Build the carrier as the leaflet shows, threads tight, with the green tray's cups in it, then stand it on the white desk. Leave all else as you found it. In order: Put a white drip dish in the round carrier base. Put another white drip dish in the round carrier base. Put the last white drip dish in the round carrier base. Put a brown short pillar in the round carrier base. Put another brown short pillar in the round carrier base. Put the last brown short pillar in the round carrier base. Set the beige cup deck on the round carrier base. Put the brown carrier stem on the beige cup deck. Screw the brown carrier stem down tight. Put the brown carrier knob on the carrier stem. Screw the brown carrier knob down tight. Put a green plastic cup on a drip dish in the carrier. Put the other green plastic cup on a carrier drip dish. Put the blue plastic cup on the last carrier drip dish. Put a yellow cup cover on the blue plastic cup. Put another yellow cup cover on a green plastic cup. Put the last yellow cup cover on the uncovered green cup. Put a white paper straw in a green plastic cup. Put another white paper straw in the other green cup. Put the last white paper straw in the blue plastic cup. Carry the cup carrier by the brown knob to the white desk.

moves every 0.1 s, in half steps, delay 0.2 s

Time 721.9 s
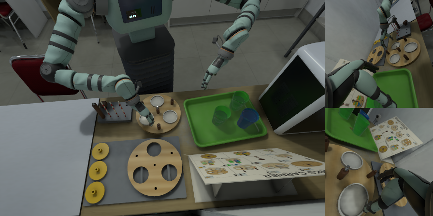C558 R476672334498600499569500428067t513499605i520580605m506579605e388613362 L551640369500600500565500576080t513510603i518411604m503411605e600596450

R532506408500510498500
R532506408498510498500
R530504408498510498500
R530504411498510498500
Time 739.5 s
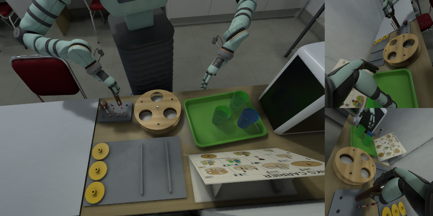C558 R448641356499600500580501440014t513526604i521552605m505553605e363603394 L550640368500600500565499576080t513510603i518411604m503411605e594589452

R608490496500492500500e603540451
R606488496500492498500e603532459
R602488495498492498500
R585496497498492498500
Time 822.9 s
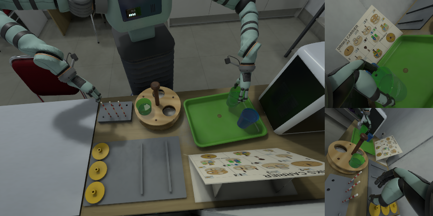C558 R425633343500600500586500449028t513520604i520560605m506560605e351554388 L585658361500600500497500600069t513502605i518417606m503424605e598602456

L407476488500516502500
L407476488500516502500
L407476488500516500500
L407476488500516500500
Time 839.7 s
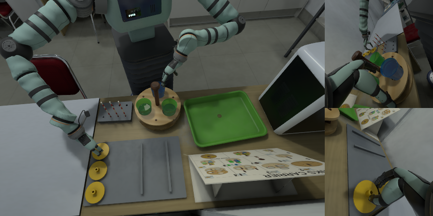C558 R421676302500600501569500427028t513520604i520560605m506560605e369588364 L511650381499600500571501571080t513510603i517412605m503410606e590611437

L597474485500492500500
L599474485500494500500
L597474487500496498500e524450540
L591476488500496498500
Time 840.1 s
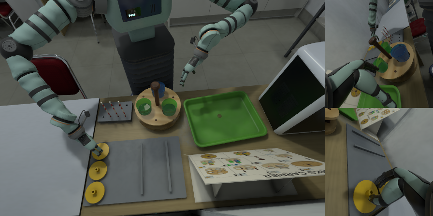C558 R421677302500600500568500427028t513520604i520560605m506560605e369588364 L530646378499600500567500574080t513510603i517412605m503410606e597601445

L574480489500496500500
L552484494
L527490498
L508496499
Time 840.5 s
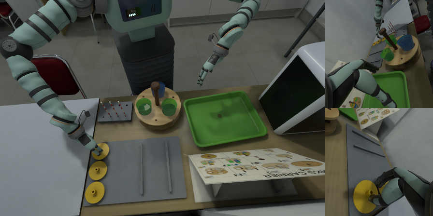C558 R421677302500600500568500427028t513520604i520560605m506560605e369588364 L549641374499600500565500576080t513510603i517412605m503410606e602590454

hold
hold
hold
hold
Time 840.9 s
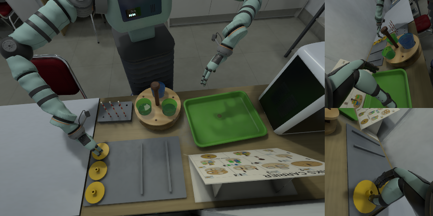C558 R421677302500600500568500427028t513520604i520560605m506560605e369588364 L551640374500600500565500576080t513510603i517412605m503410606e602589454

L497498504
hold
hold
hold
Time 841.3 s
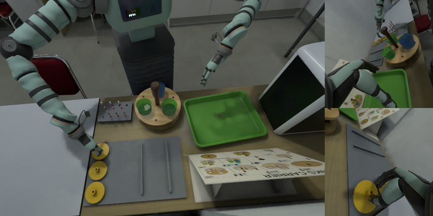C558 R421677302500600500568500427028t513520604i520560605m506560605e369588364 L550641374500600500565500576080t513510603i517412605m503410606e602589454

R500510502
R500522502
R500524502
R500522502t500503500i500497500m500497500
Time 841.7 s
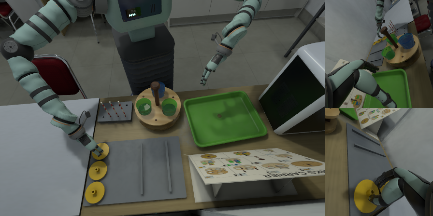C558 R420679302500600500568500427028t513520604i520560605m506560605e369589364 L550641374500600500565500576080t513510603i517412605m503410606e602589454

R500514502t500505500i500495500m500495500
Ri500495500m500495500
Rt500504500i500495500m500495500 L500498502
Rt500504500i500495500m500495500
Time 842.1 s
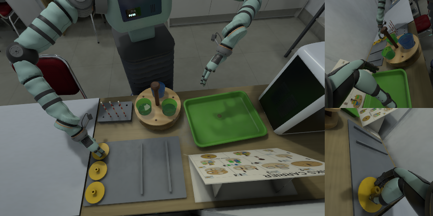C558 R420683302500600500568500427020t513523604i520555605m505556605e371593364 L550641374500600500565500576080t513510603i517412605m503410606e602589454

Ri500495500m500495500
Rt500504500i500495500m500495500
Rt499499500i500494500m500500499
R500498502t500503499i500498499m500498499
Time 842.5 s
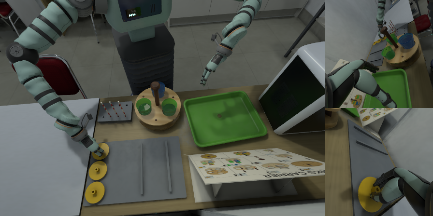C558 R420683302500600500568500427012t513526605i520550606m506551606e371593364 L550641374500600500565500576080t513510603i517412605m503410606e602589454

Rt500508497i499498498m500497498
R502494502t501512496i499498498m500495498
R505476505498502500500t501509498m499496499
R512456512500504500500t501507498
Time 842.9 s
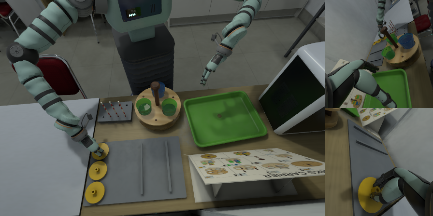C558 R421683302500600500568500427011t513527604i520550605m506551605e371593364 L550641374500600500565500576080t513510603i517412605m503410606e602590454

R532444531502510500500t501507498m499495498
R550436544500516500500t501509498i499496499
R559436550500520500500t500510497m500494497
R563438554500520500500i499495499
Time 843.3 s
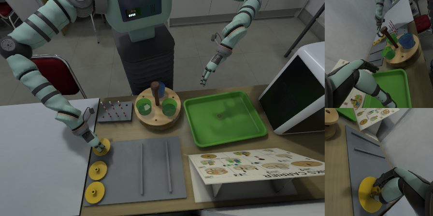C558 R427672307500600500563500422011t513527604i520550605m505551605e366587366 L550641374500600500565500576080t513510603i517412605m503410606e602589454

R564442558500518500500
R563448564500518500500
R562454568500516498500e518506487
R562458570500516498500
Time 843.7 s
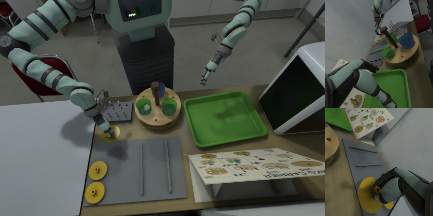C558 R441660320499600499551500414010t513527604i519549605m505550605e365588367 L550641374500600500565500576080t513510603i517412605m503410606e602590454

R561466576502516500500
R561472580502516500500
R558480584500516500500
R556486585500514500500
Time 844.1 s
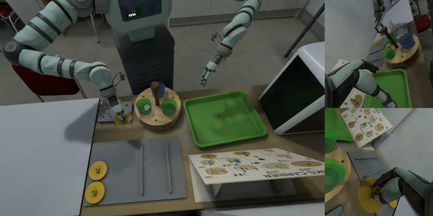C558 R455652336500600500540500408010t513527604i519549605m505550605e372593363 L550641374500600500565500576080t513510603i517412605m503410606e602590454

R553492587502514502500e574552477
R551496591502516502500e586556481
R546498594500516502500e590564492
R542502593500514502500e593568502
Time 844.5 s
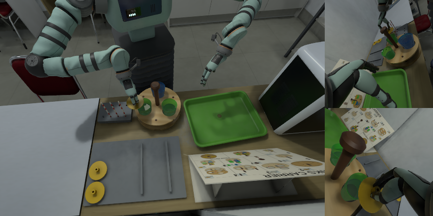C558 R467650355500600500529500404010t513527604i519549605m505550605e388605358 L550641374500600500565500576080t513510603i517412605m503410606e602589454

R543502592
R544502586500498500500
R545498562500484500500
R545494533500472500500
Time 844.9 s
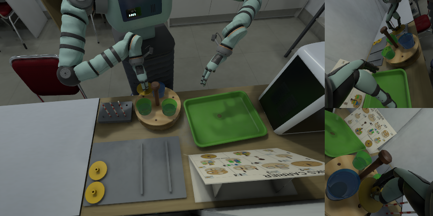C558 R477651375500600500524500403010t513527604i519549605m505550605e408618360 L550641374500600500565500576080t513510603i517412605m503410606e602589454

R541494512500468500500
R536496500502466500500
R529504494502470500500
R519510493500478498500
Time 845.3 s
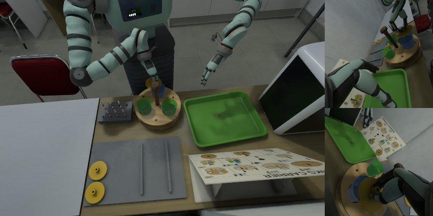C558 R487651379499600500546500411010t513527604i519549605m505550605e415617359 L550641374500600500565500576080t513510603i517412605m503410606e602590454

R509506495498488498500
R500500498
hold
hold
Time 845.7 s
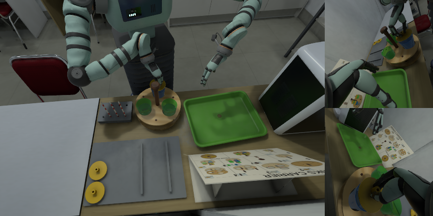C558 R490652378499600499555500416010t513527604i519549605m505550605e415615358 L550641374499600500565500576080t513510603i517412605m503410606e602590454

hold
hold
R496498501
R494498501
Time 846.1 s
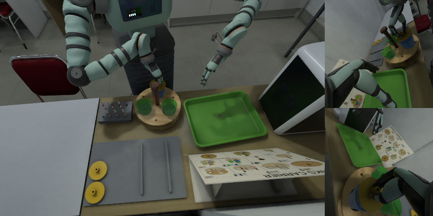C558 R490652377500600499555500416010t513527604i519549605m505550605e414615357 L550641374499600500565500576080t513510603i517412605m503410606e602589454

hold
hold
hold
R501506504499500496500
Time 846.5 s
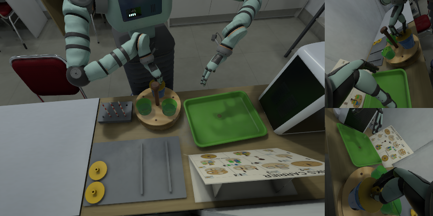C558 R490653377500600499555500416010t513527604i519549605m505550605e414615358 L550641374500600500565500576080t513510603i517412605m503410606e602590454

R503516507497500493500t499510497
R501518506
R497518504
R498510502
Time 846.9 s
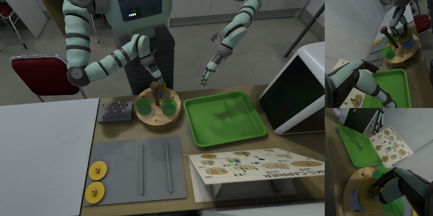C558 R490655378502600498555497416010t513527604i519549605m505550605e413616358 L550641374499600500565500576080t513510603i517412605m503410606e602590454

R498502502
hold
hold
R498496500t500505499i500498499m500497499
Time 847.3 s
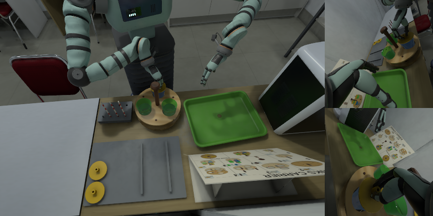C558 R490657378502600498555497416010t512527604i519549605m505551605e413618359 L550641374500600500565500576080t513510603i517412605m503410606e602589454

Rt500499500i500499500m500499500
Ri500501500m500501500
R498496502t500499500i500502500m500502500
Rt500499500i500503500m500503500
